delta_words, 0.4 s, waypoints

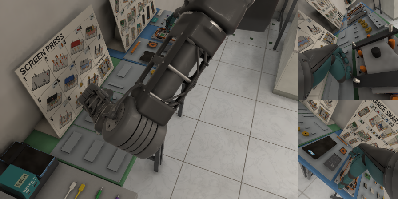R 160 710 1111, 0 100 0, -98 0 21, 96, tips 15 -12 123, 21 106 124, 4 106 125, -13 107 122. L -143 806 687, 0 100 3, -5 3 -100, 3, tips 18 -33 106, 19 -60 108, 6 -43 67, -10 -40 59. Base. Camera 801, 1 73 68, 100 -2 0

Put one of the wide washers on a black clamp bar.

R right 0 tipaway 0t500500500i500500500r500500500 L right 20 up 42 away 6 cw 1 close 3t500498498i501504498m500499497r500499499 B500500500
